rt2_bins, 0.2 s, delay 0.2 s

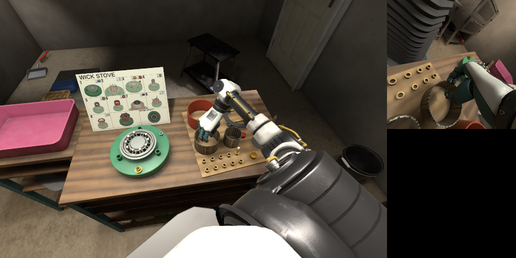R 372 -395 124, 1 6 -100, -7 100 6, 22, tips 16 28 124, 24 65 125, 7 65 125, -10 40 66, -21 39 59. Base. Head -39 52. Camera 50 -53 775, 48 -38 -79, -62 -78 0

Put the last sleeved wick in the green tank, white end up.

0 100 101 124 127 128 135 197 128 128 128 128 128 128 128 128 128 128 128 128 128 128 128 128 128 128 128 128
